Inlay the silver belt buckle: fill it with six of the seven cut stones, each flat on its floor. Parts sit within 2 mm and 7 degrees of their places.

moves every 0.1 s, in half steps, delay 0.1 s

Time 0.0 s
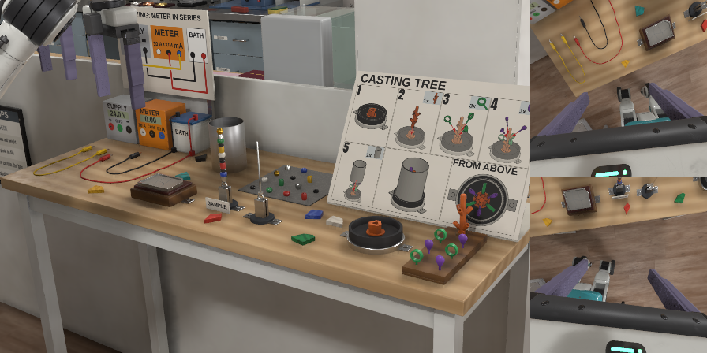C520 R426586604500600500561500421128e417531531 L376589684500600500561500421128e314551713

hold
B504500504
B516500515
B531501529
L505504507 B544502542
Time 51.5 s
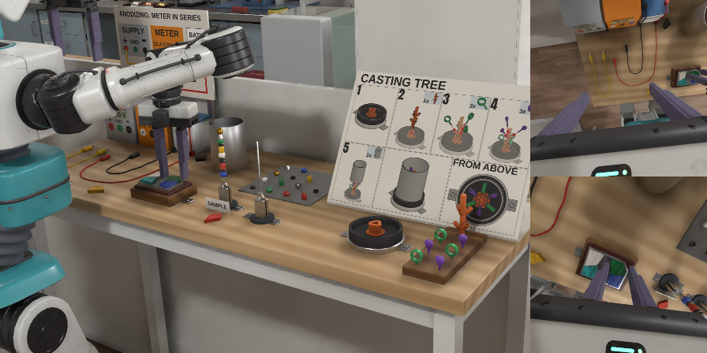C520 R438648668499600500593501465040e478566605 L378588728500600500581500441128e310551738

R511496583498524499500e483488569
R510502596500532500500e476490580
R508504602500538500500
R505506602501542498500
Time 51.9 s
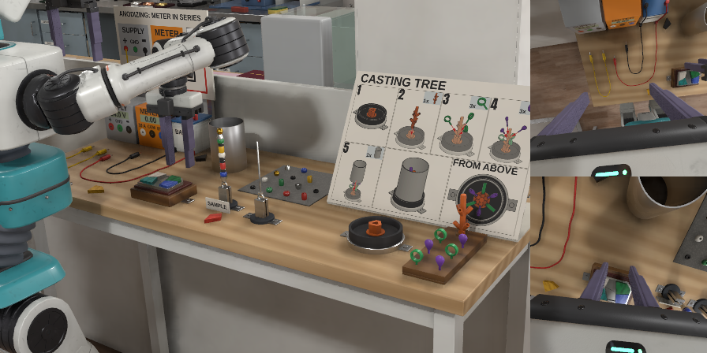C520 R441647684499600499586500449044e475563619 L378588728500600500581500441128e310552738

R507508603501542498500
R508506602503542500500
R515506600503540500500e456512573
R522506598501534498500
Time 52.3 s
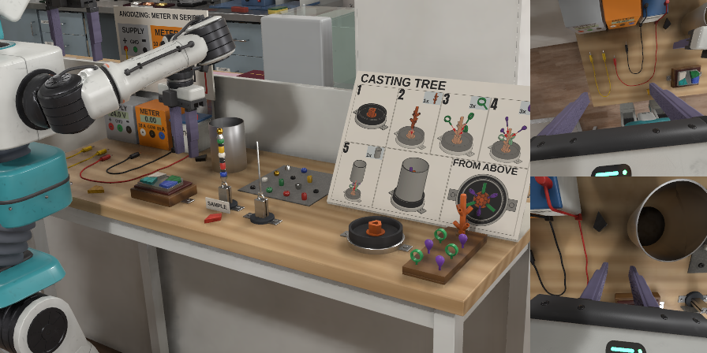C520 R442648706499600499566500425044e467566638 L378588728500600500581500441128e310551738

R527508586501526498500
R527512570503516500500
R520516544504508498500
R512518523
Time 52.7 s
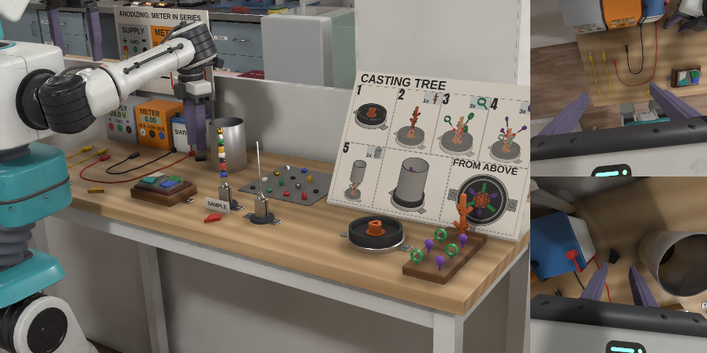C520 R447650725499600499550499413044e457571652 L378588728500600500581500441128e310551738

R508512509
R503508503
hold
hold
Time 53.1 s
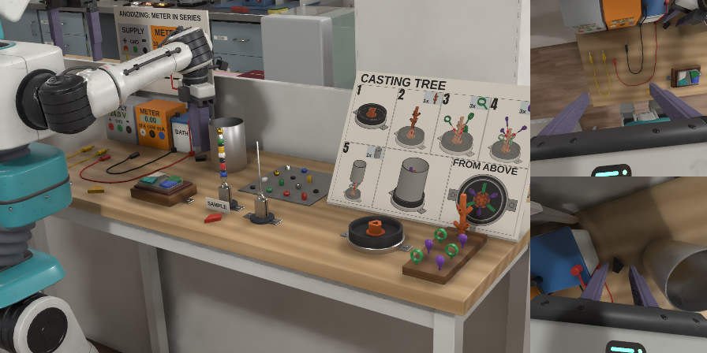C520 R449652728500600500549500413044e455573654 L378588728500600500581500441128e310551738

hold
R500512500
R500522500
R500526500
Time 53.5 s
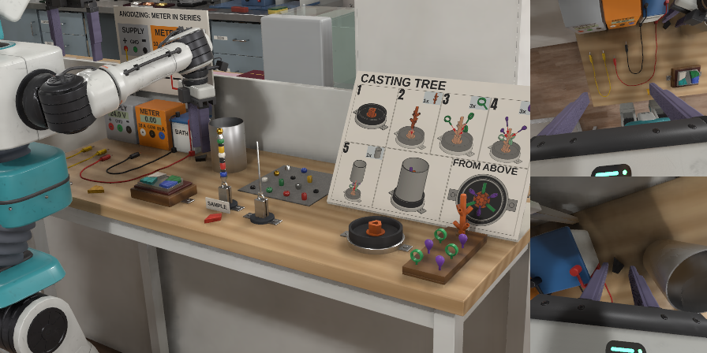C520 R449653728500600500549500413044e455574654 L378588728500600500581500441128e310551738

R500522500500500500488
R500516497
R500508500
R500504500
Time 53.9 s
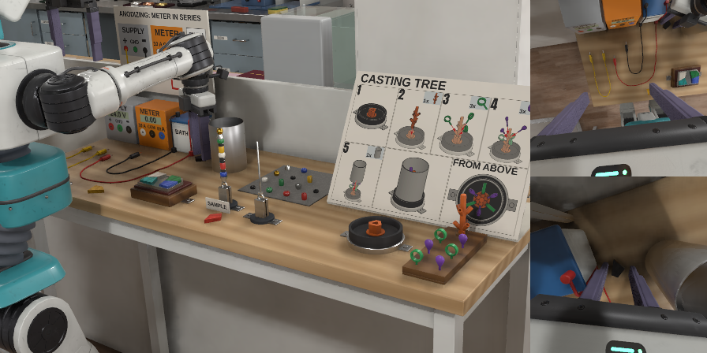C520 R449658728500600500549500413044e455577654 L378588728500600500581500441128e310551738

hold
hold
R502500501500500500468
hold
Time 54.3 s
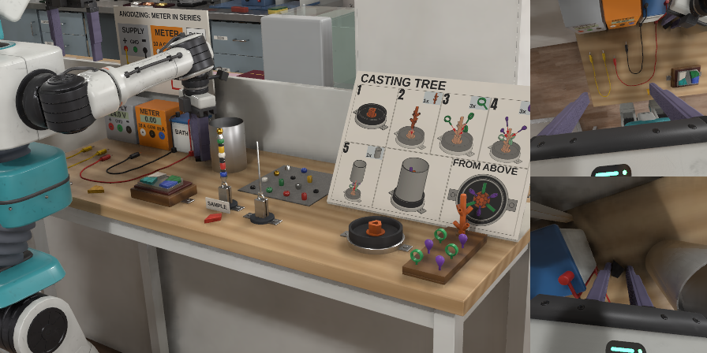C520 R449659728500600500549500413032e455577654 L378588728500600500581500441128e310551738

R500500500
hold
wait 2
R500488500
R500474497500496500500e501480496
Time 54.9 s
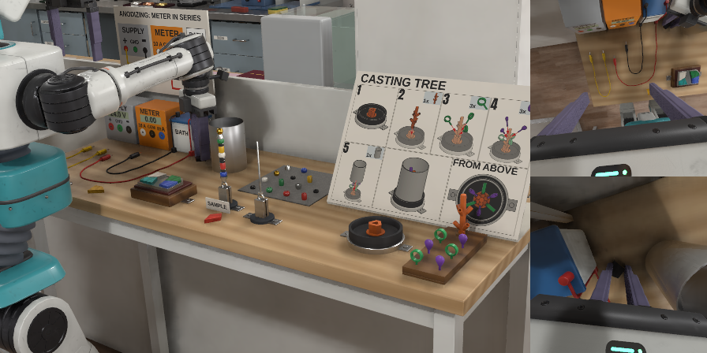C520 R449659728500600500549500413025e455577654 L378588728500600500581500441128e310551738

R496462489500478500500e508472488
R491460479500454500500e515472479
R488462468499436502500e521478476
R487470460497424500500e524480468
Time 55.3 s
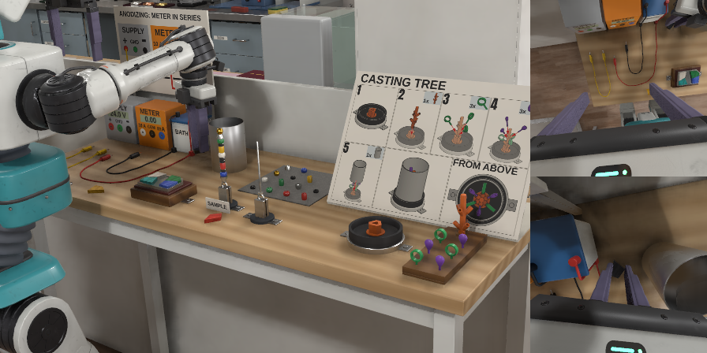C520 R448652726500600501563501423025e457572652 L378588728500600500581500441128e310552738

R485478459500420500500e527484465
R485482459500420500500e524488468
R487486460499418502500e521494473
R489488464497418500500e518494473
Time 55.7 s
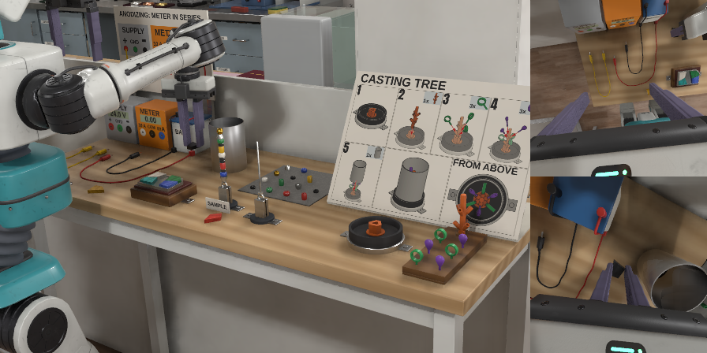C520 R445646717500600501596500471025e463568644 L378588728500600500581500441128e310552738

R489492464500418500500e518498476
R489492464500418500500e519500472
R490494462499418502500e516502475
R491494464499418502500e515502476
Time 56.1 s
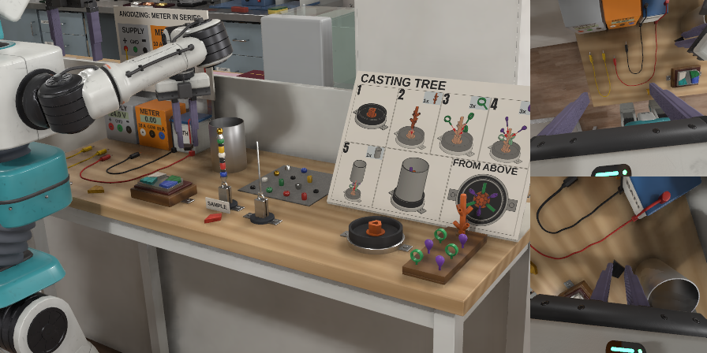C520 R442644709500600500594500533025e467567638 L378588728500600500581500441128e310551738

R490496465500418500500e515502476
R490498465500418500500e513502479
R490498465500420500500
R490498465500420500500
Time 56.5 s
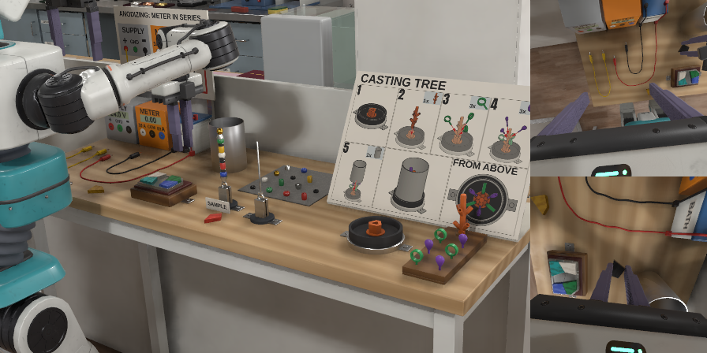C520 R440643701500600500557500582025e471568632 L378588728500600500581500441128e310551738

R490498462500418500500
R491500461499418502500e512500474
R490500462499418502500
R488500461500418500500
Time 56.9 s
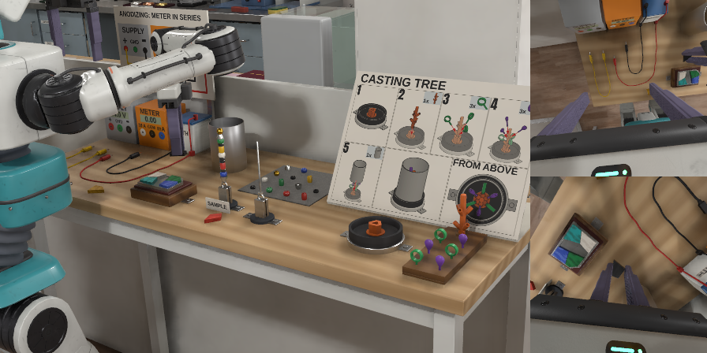C520 R438643693499600500499500600025e474569627 L378588728500600500581500441128e310551738

R488500458500418500500
R487500457500418500500
R486502454500420500500e510502469
R485502450500422500500e509500468
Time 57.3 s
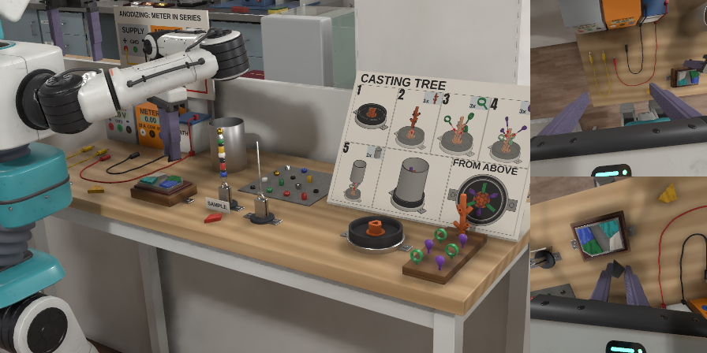C520 R435643684500600500440500580025e476571621 L378588728500600500581500441128e310551738

R485504450497430500500e510504469
R485510456497444500500e509506474
R488514468499468502500
R493516481
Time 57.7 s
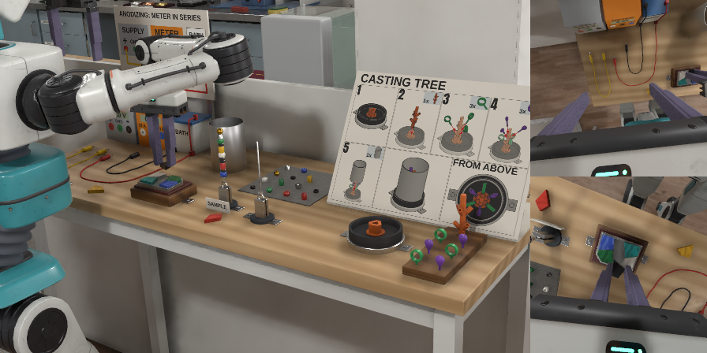C520 R432644673500600500408500540025e478571614 L378588728500600500581500441128e310552738

R498514490
R500510497500500500500
hold
hold
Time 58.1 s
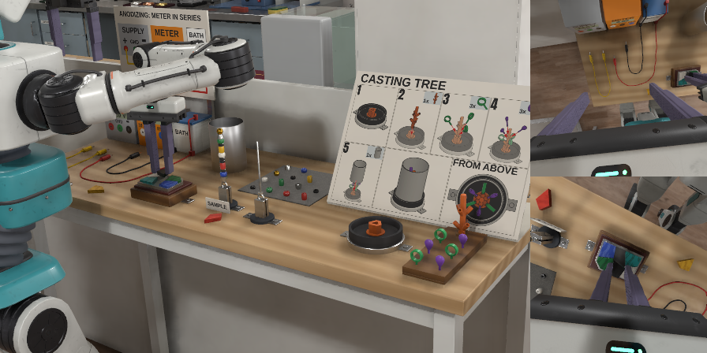C520 R431647671499600500406500535025e478573613 L378588728500600500581500441128e310552738

hold
R500502500
R502504501
R500508500
R500510500
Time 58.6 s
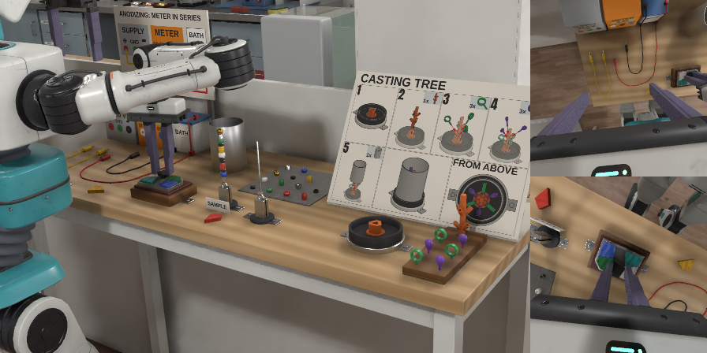C520 R431648671499600500406500535025e479573613 L378588728500600500581500441128e310552738

R500508500
R500504500
R498502499
R498504499
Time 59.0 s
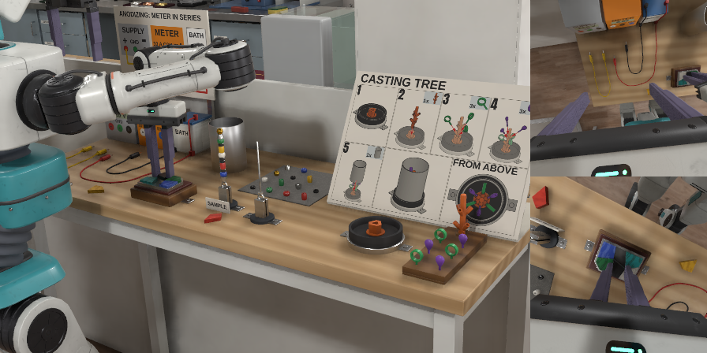C520 R431649671499600500406500535025e479574613 L378588728500600500581500441128e310552738

hold
hold
R502500501
hold
hold
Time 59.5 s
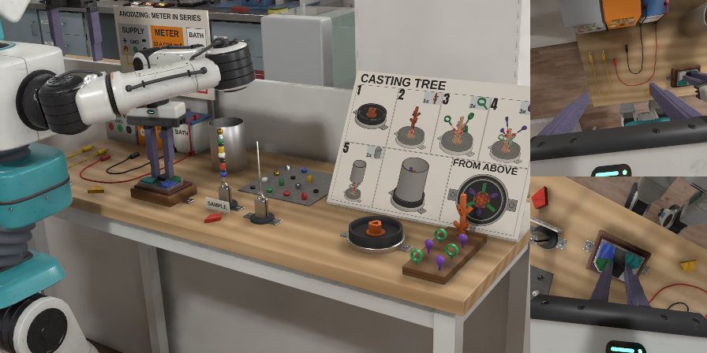C520 R431649671499600500406500535025e479574613 L378588728500600500581500441128e310552738

hold
R500500500500500500510
R500500500500500500506
hold
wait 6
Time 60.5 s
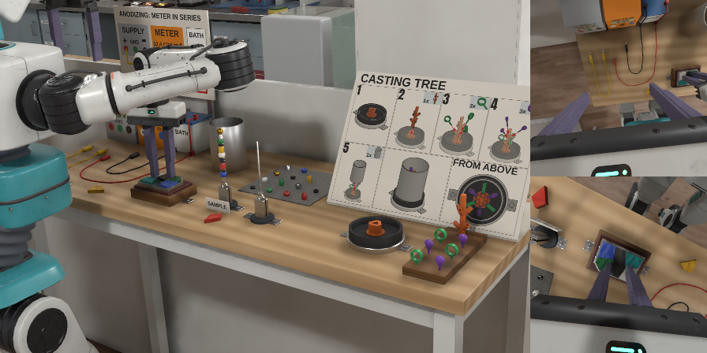C520 R431649671499600500406500535031e479574613 L378588728500600500581500441128e310552738

hold
R501488498
R506478492500502500511
R520478470500512500500
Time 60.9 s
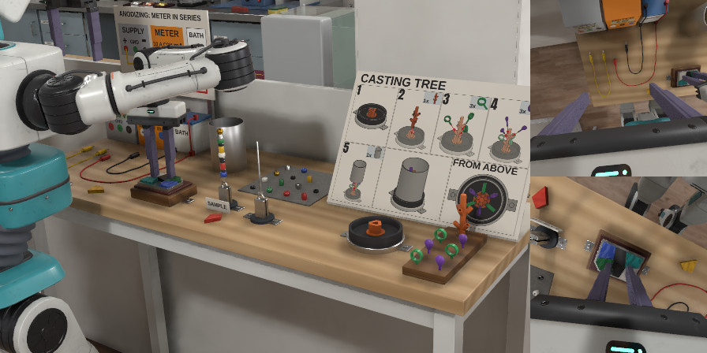C520 R431648671499600500406500535031e479574613 L378588728500600500581500441128e310552738

R536486446500524500500
R545494426500538500500
R548500413500552500500
R547504408498558499500
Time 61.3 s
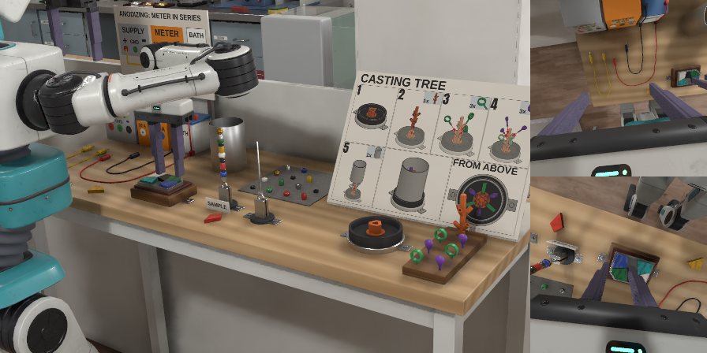C520 R438645660499600500414499551042e480574597 L378588728500600500581500441128e310552738

R547506408497560500500
R551508412497560500500
R557512417498556499500
R562516434498544499500
